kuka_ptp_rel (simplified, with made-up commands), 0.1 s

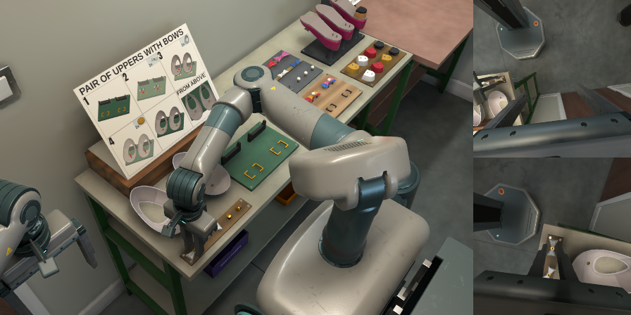R joints 86 17 -96 125 -98 86 14, 418 -4 32, 0 0 -100, 100 8 0, 26. L joints 115 61 -87 126 -65 103 -112, 438 308 279, 0 0 -100, 0 100 0, 128. Torso joints 637. Base. Camera -54 382 1072, 43 -50 -75, -76 -65 0

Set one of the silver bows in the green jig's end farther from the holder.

R: PTP_REL {A1 -0.18, A2 -0.04, A3 -0.17, A4 0.26, A5 -0.66, A6 -0.19, A7 -0.15}
R: GRIP(21.8)
